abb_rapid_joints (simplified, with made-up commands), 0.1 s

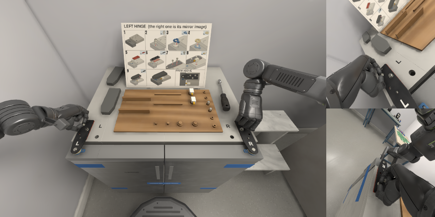R joints 99 48 -106 76 119 -108 -142, 432 -337 7, -4 0 -100, -98 18 4, 0, tips 18 35 106, 19 55 108, 7 43 68, -10 40 60, -21 40 54. L joints 108 85 -116 124 60 -44 38, 436 335 5, 4 -1 -100, -97 23 -4, 0, tips 17 -35 105, 19 -57 108, 6 -43 66, -10 -40 59, -21 -39 54. Torso joints 224. Base. Head 0 43. Camera 127 1 467, 65 0 -76, 0 -100 0
T_ROB_R: MoveAbsJ [99.1,48.5,-106.5,76.1,118.9,-108.5,-141.6], v10, fine, tool0;
T_ROB_R: g_MoveTo 0.0;
T_ROB_R: Set_thumb [17.6,34.7,106.2];
T_ROB_R: Set_index [18.9,55.1,107.9];
T_ROB_R: Set_middle [6.5,43.5,67.8];
T_ROB_R: Set_ring [-9.8,40.0,60.3];
T_ROB_R: Set_little [-20.8,40.0,54.4];
T_ROB_L: MoveAbsJ [108.3,84.9,-115.6,123.8,60.0,-44.3,37.8], v10, fine, tool0;
T_ROB_L: g_MoveTo 0.0;
T_ROB_L: Set_thumb [17.5,-35.3,105.4];
T_ROB_L: Set_index [18.5,-57.4,108.3];
T_ROB_L: Set_middle [6.2,-43.4,66.2];
T_ROB_L: Set_ring [-9.7,-40.0,59.0];
T_ROB_L: Set_little [-21.1,-39.2,53.6];
Set_torso [223.9];
Set_base [0.0,0.0,0.0];
Set_head [0.1,43.1];

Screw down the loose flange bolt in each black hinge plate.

T_ROB_R: MoveAbsJ [97.5,52.2,-104.1,75.0,124.4,-103.4,-129.2], v150, fine, tool0;
T_ROB_R: Set_thumb [18.6,43.2,101.7];
T_ROB_R: Set_index [20.6,46.7,103.3];
T_ROB_R: Set_middle [6.5,43.5,64.8];
T_ROB_R: Set_ring [-9.8,40.5,57.6];
T_ROB_R: Set_little [-20.8,39.9,52.7];
T_ROB_L: MoveAbsJ [108.1,85.0,-114.9,117.2,83.6,-38.8,2.3], v300, fine, tool0;
T_ROB_L: Set_thumb [19.3,-43.3,102.4];
T_ROB_L: Set_index [20.1,-48.5,102.7];
T_ROB_L: Set_middle [6.2,-43.3,65.2];
T_ROB_L: Set_ring [-9.8,-41.1,57.2];
T_ROB_L: Set_little [-20.7,-39.6,52.5];
